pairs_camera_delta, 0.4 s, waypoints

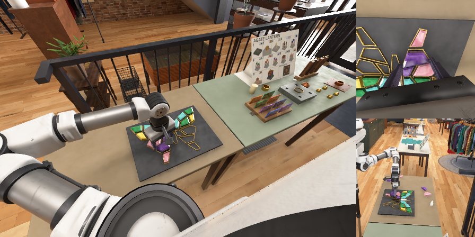R -67 104 592, 0 65 76, -78 48 -41, 70. Base. Camera 574, 0 -65 -76

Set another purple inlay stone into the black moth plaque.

position x=+0 y=+3 z=+5 grip=-11 | base forward=+0 left=+0 turn_left=+0.0
